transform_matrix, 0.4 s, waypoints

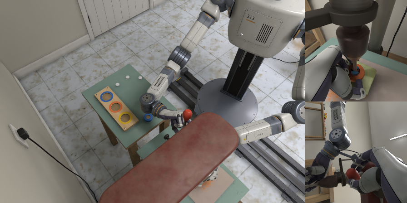R 701 -16 880, 55 79 -26, -59 59 56, 22, tips 15 29 125, 24 66 126, 7 65 125, -10 43 56, -22 41 51. L 769 77 722, 29 -49 -82, -86 -51 0, 25, tips 17 -20 107, 17 -75 108, 6 -45 63, -11 -43 56, -22 -42 51. Base. Camera 1076 112 1734, -43 -33 -84, -58 81 -3
right matrix: -0.596 -0.587 0.548 0.701 0.149 0.590 0.794 -0.016 -0.789 0.555 -0.264 0.880; gripper: 0.022; thumb: 0.015 0.029 0.125; index: 0.024 0.066 0.126; middle: 0.007 0.065 0.125; ring: -0.010 0.043 0.056; little: -0.022 0.041 0.051
left matrix: 0.421 -0.858 0.295 0.769 -0.708 -0.514 -0.485 0.077 0.568 -0.005 -0.823 0.722; gripper: 0.025; thumb: 0.017 -0.020 0.107; index: 0.017 -0.075 0.108; middle: 0.006 -0.045 0.063; ring: -0.011 -0.043 0.056; little: -0.022 -0.042 0.051
base: 0.000 0.000 0.000

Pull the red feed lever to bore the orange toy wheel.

right matrix: -0.598 -0.585 0.548 0.704 0.147 0.592 0.792 -0.017 -0.788 0.555 -0.268 0.878; gripper: 0.007; thumb: 0.017 0.049 0.118; index: 0.022 0.051 0.121; middle: 0.006 0.053 0.121; little: -0.021 0.042 0.052
left matrix: 0.424 -0.855 0.299 0.769 -0.706 -0.519 -0.483 0.077 0.568 -0.006 -0.823 0.721; gripper: 0.010; thumb: 0.018 -0.032 0.103; index: 0.019 -0.060 0.103; middle: 0.006 -0.044 0.063
